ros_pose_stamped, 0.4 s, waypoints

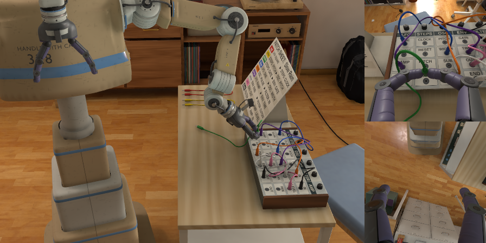R 284 11 1239, 0 0 -100, 0 100 0, 126, tips 0 -74 146, 0 74 147. L 197 643 841, 18 70 -69, 97 -25 0, 5, tips 0 11 130, 0 -11 131. Base. Camera 1285 45 1732, -79 22 -57, 28 96 -2
right_pose: {position: {x: 0.2844, y: 0.0110, z: 1.2394}, orientation: {x: 0.000, y: -1.000, z: 0.001, w: 0.001}}
right_gripper: {position: 0.1261}
right_thumb: {thumb_x: 0.0000, thumb_y: -0.0744, thumb_z: 0.1461}
right_index: {index_x: 0.0000, index_y: 0.0736, index_z: 0.1467}
left_pose: {position: {x: 0.1972, y: 0.6427, z: 0.8410}, orientation: {x: -0.726, y: -0.562, z: -0.314, w: 0.241}}
left_gripper: {position: 0.0049}
left_thumb: {thumb_x: 0.0000, thumb_y: 0.0109, thumb_z: 0.1299}
left_index: {index_x: 0.0000, index_y: -0.0106, index_z: 0.1308}
base: {forward: 0.0000, left: 0.0000, turn_left: 0.000}

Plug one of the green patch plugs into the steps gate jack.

right_pose: {position: {x: 0.2842, y: 0.0109, z: 1.2393}, orientation: {x: 0.000, y: -1.000, z: 0.001, w: 0.001}}
left_pose: {position: {x: 0.1955, y: 0.6424, z: 0.8400}, orientation: {x: -0.727, y: -0.563, z: -0.312, w: 0.241}}
left_gripper: {position: 0.0000}
left_thumb: {thumb_x: 0.0000, thumb_y: 0.0019, thumb_z: 0.1239}
left_index: {index_x: 0.0000, index_y: 0.0044, index_z: 0.1218}
base: {forward: -0.0002, left: 0.0001, turn_left: 0.000}
